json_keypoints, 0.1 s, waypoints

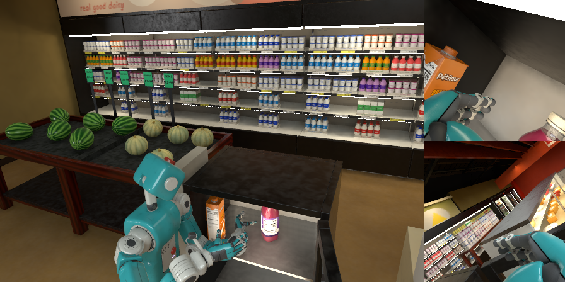R 388 -108 464, -7 99 8, 99 6 9, 63, tips 10 -8 81, 14 69 82, 3 70 83, -8 70 80, -19 69 68. L 280 312 208, 43 90 0, 90 -43 -10, 63, tips 10 8 81, 14 -69 82, 3 -70 83, -8 -70 80, -19 -69 68. Camera 685 -762 1030, -43 82 -37, 90 44 -6
{"right": {"points": [396.2, -227.2, 454.6, 346.5, -110.4, 460.2, 429.4, -105.2, 467.4], "thumb": [9.8, -7.6, 81.3], "index": [13.9, 69.4, 82.1], "middle": [2.6, 69.8, 82.7], "ring": [-8.3, 70.1, 80.3], "little": [-18.6, 68.6, 67.6]}, "left": {"points": [228.3, 204.2, 208.4, 317.5, 294.5, 204.0, 242.6, 330.3, 212.3], "thumb": [9.7, 7.7, 81.2], "index": [13.8, -69.2, 82.2], "middle": [2.8, -69.7, 83.0], "ring": [-8.1, -70.0, 80.4], "little": [-18.8, -68.6, 67.6]}}

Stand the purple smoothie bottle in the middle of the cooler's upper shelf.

{"done": true}
